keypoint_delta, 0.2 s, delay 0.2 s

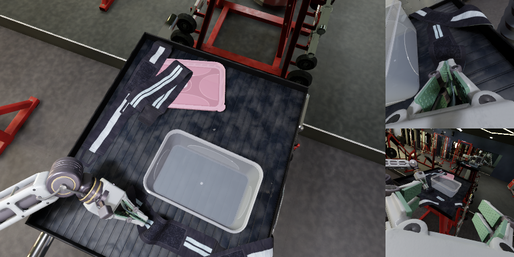R 74 422 -423, -2 29 96, 100 4 1, 112. L -140 736 26, 65 67 -37, -50 0 -87, 4. Camera 1956, 2 93 38, 100 -2 0

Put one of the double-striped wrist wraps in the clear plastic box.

R499500500501500500501500500 L467429521502500505498500497
